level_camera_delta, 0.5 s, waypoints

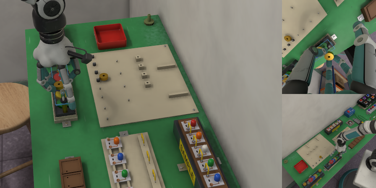R -213 784 928, 0 100 0, -99 0 -17, 24, tips 0 -19 147, 95 -30 142, 11 17 147, -12 17 148, -95 -31 142. Base. Camera 904, 1 66 75, 100 -1 0

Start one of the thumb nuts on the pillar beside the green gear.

R506522496500502500485t500506497i500500500m497496498r505493497l500500500 B500500500
